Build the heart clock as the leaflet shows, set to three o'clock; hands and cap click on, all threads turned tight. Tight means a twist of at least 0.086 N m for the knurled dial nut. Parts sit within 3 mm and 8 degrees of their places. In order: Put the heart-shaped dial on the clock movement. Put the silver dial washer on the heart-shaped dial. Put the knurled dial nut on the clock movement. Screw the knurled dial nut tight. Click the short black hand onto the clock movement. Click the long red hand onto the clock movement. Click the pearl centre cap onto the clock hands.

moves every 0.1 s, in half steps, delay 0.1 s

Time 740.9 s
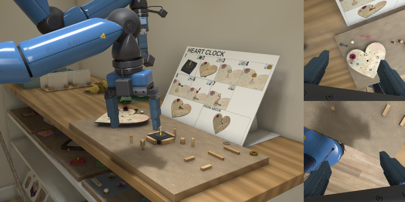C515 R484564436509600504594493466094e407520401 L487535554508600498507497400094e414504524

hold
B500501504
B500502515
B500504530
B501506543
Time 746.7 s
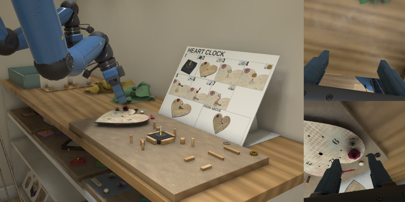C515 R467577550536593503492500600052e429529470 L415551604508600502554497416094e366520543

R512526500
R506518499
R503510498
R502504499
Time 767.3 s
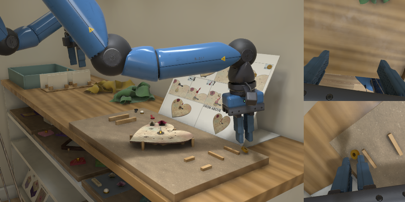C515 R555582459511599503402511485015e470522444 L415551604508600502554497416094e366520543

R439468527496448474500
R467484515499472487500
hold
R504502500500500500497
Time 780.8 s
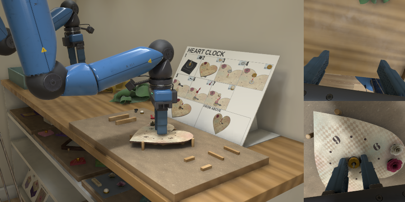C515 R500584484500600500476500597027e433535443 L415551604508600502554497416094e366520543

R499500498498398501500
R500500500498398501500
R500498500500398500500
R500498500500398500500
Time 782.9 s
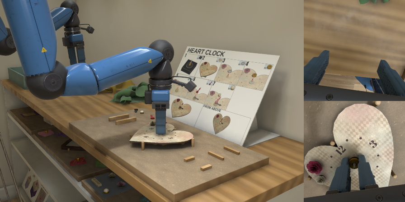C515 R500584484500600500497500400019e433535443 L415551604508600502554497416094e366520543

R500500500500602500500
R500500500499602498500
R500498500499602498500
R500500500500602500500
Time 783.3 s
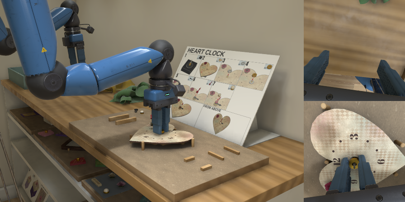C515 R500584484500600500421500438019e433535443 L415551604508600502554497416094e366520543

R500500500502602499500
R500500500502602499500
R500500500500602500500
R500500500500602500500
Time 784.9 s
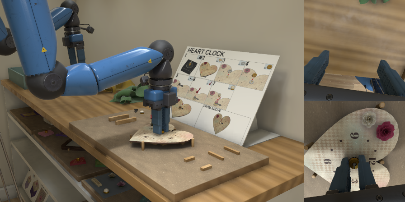C515 R500584484500600500579500561019e433535443 L415551604508600502554497416094e366520543

R500500500500602500500
R500500500500602500500
R500500500500602500500
R500500500500602500500
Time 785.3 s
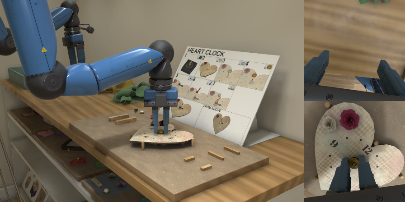C515 R500584484500600500599500488019e433535443 L415551604508600502554497416094e366520543

R500500500500596500510
R500500500500560500507
hold
hold
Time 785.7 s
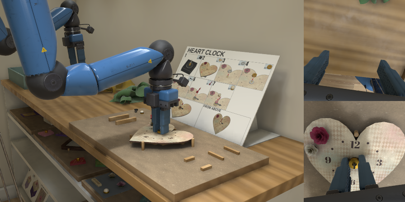C515 R500584484500600500572500430019e433535443 L415551604508600502554497416094e366520543

R499498498500492500500
R499498498500456500500
R500500500500418500500
R498500501500402500500
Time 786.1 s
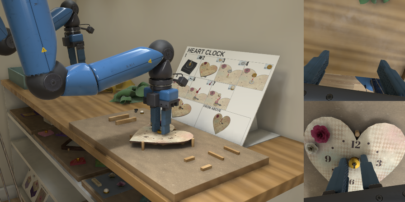C515 R500584484500600500580500441026e433535443 L415551604508600502554497416094e366520543

R500498500500398500500
R500500500500398500500
R500500500500398500500
R499500498500398500500
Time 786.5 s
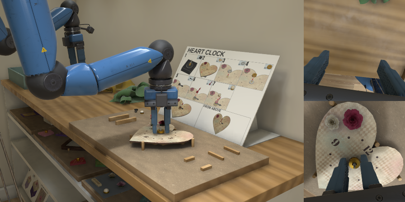C515 R500584484500600500600500504026e433535443 L415551604508600502554497416094e366520543

R499498498500398500500
R500498500500398500500
R500500500500398500500
R500500500500398500500
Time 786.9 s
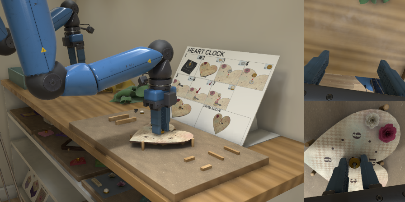C515 R500584484500600500561500580026e432535442 L415551604508600502554497416094e366520543

R500500500500398500500
R500500500500398500500
R499500498498398501500
R499500498498398501500
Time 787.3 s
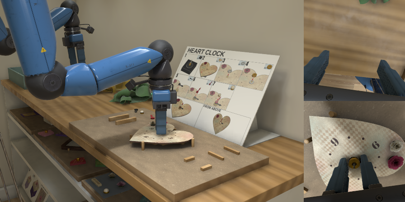C515 R500584484500600500496500600026e432535442 L415551604508600502554497416094e366520543

R500498500500398500500
R500498500500398500500
R500500500500398500500
R500500500500398500500
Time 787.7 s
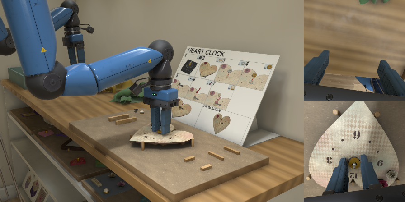C515 R500584484500600500420500560026e432535442 L415551604508600502554497416094e366520543

R500498500500398500500
R500498500500398500500
R500500500500398500500
R500500500500398500500
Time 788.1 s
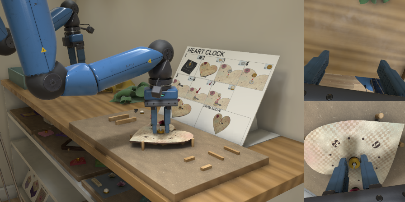C515 R500584484500600500401500486026e433535443 L415551604508600502554497416094e366520543

R500500500500398500500
R500500500500398500500
R500500500500398500500
R500498500500398500500
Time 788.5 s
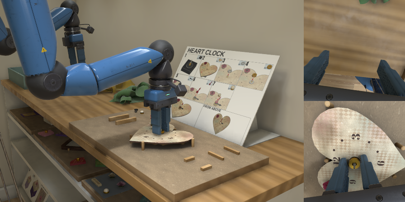C515 R500584484500600500440500420026e433535443 L415551604508600502554497416094e366520543

R499498498500406500500
R500500500500442500500
R498500501
hold
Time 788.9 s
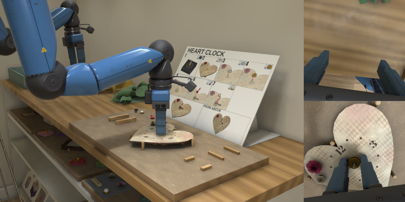C515 R500584484500600500499500400026e433535443 L415551604508600502554497416094e366520543

R499498498500500500489
hold
R500500500
hold
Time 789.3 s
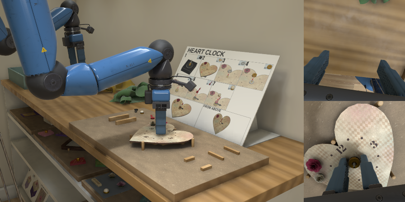C515 R500584484500600500501500400021e433535443 L415551604508600502554497416094e366520543

hold
hold
R500500500502544499500
R500500500502588499500
R500500500500600500500
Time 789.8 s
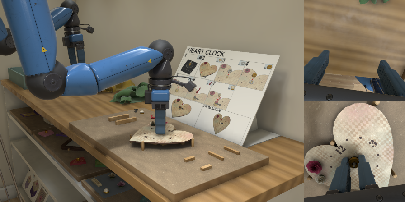C515 R500584484500600500487500401019e433535443 L415551604508600502554497416094e366520543

R500502500500600500500
R500502500500602500500
R500502500500602500500
R500502500500602500500
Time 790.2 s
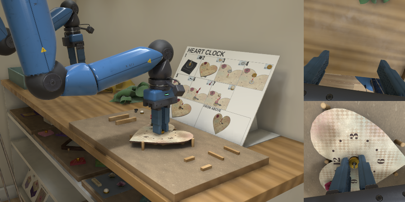C515 R500584484500600500421500439019e433535443 L415551604508600502554497416094e366520543

R499502498500602500500
R499502498500602500500
R499502498500602500500
R500502500500602500500
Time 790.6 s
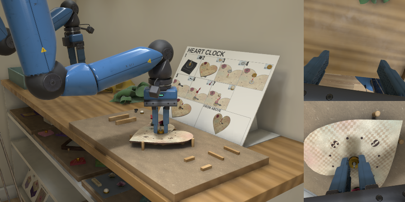C515 R500584484500600500401500512019e432535442 L415551604508600502554497416094e366520543

R500502500500602500500
R500502500500602500500
R499502498500602500500
R499502498500602500500
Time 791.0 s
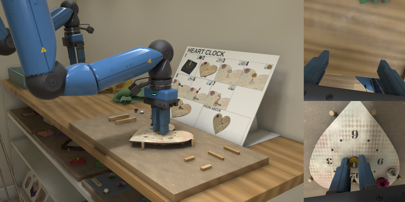C515 R500584484500600500438500579019e433535443 L415551604508600502554497416094e366520543

R498502501500602500500
R498502501500602500500
R498502501500602500500
R497502499500602500500
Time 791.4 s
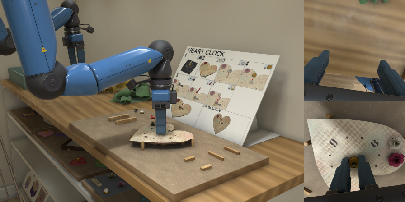C515 R500584484500600500512500599019e433535443 L415551604508600502554497416094e366520543

R498502501502602499500
R498502501502602499500
R498502501501602502500
R500502500501602502500
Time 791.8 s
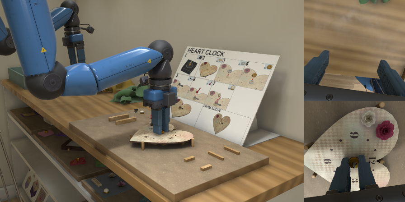C515 R500584484501600500573500569019e432535442 L415551604508600502554497416094e366520543

R500502500500602500500
R498502501500602500500
R498502501502602499500
R500502500502602499500
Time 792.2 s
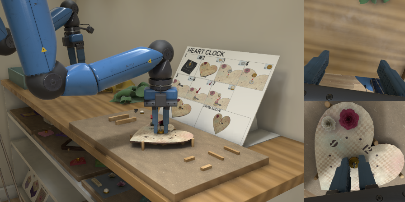C515 R500584484500600500599500487019e433535443 L415551604508600502554497416094e366520543

R500502500500594500510
R500502500500558500507
R500502500500520500500
hold
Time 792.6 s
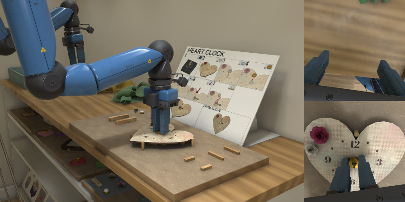C515 R500584484500600500572500431021e432535442 L415551604508600502554497416094e366520543

R500498500500492500500
R500498500500456500500
R500498500500418500500
R500500500500402500500
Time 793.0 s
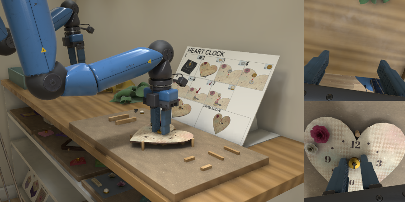C515 R500584484500600500576500435026e432535442 L415551604508600502554497416094e366520543

R500500500500398500500
R500500500500398500500
R500498500500398500500
R499498498500398500500
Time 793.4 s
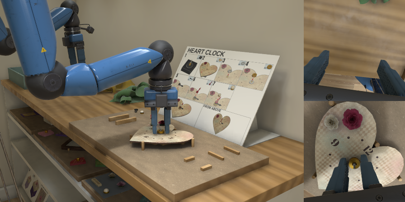C515 R500584484500600500599500513026e432535443 L415551604508600502554497416094e366520543

R499500498500398500500
R500500500500398500500
R500500500500398500500
R500500500500398500500
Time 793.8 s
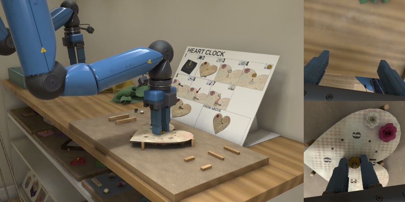C515 R500584484500600500561500580026e432535442 L415551604508600502554497416094e366520543

R500500500500398500500
R500498500500398500500
R500498500500398500500
R500500500499398498500
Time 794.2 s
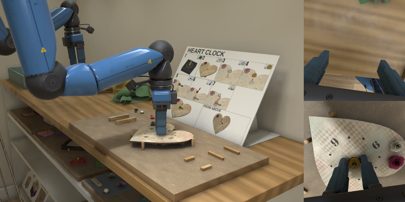C515 R500584484500600500487500599026e432535442 L415551604508600502554497416094e366520543

R497500499499398498500
R497500499498398501500
R500500500498398501500
R500498500500398500500
